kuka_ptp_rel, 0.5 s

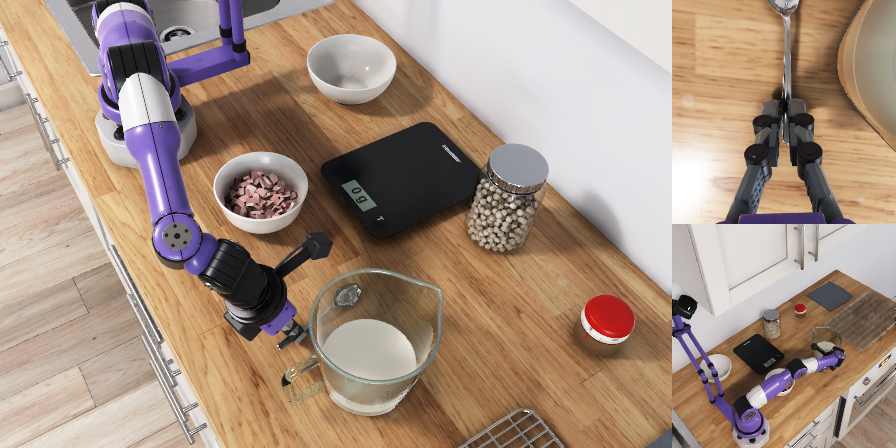R joints 13 63 54 -48 61 110, 432 16 18, 0 38 -93, 98 16 6, 5. Camera 813 -199 770, -51 37 -78, 53 85 5

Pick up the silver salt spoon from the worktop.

PTP_REL {A1 0.81, A2 -14.18, A3 26.11, A4 15.35, A5 -16.26, A6 -14.69}
GRIP(5.2)
